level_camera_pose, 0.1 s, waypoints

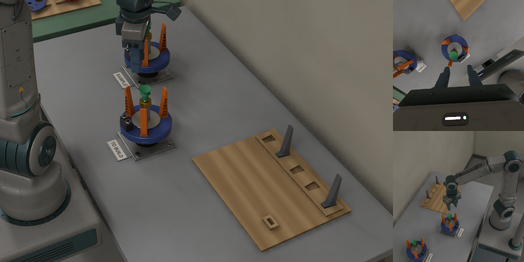R -108 841 1165, 0 100 0, -10 0 -99, 42. Base. Camera 1113, 2 67 74, 100 -4 0
R473710541500600500490500401042 B500500500

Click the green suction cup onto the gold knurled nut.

R470704538500600500490500401042 B501500500
